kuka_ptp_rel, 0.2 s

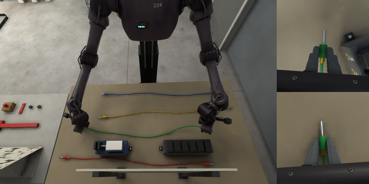R joints 22 27 -5 60 -40 -83 136, 512 -453 23, -8 -37 -93, -98 21 0, 15. L joints 23 22 -13 75 -54 -85 124, 562 323 82, 16 34 -93, 90 -44 0, 14. Torso joints 893. Base. Camera 789 -27 922, -50 -5 -86, 0 100 -6

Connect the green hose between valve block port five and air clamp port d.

R: PTP_REL {A1 -2.41, A2 0.26, A3 2.42, A4 5.68, A5 -4.47, A6 -1.16, A7 -2.59}
R: GRIP(0.0)
L: PTP_REL {A1 -1.09, A2 -0.90, A3 0.55, A4 2.73, A5 -2.04, A6 -0.87, A7 -1.20}
L: GRIP(0.2)
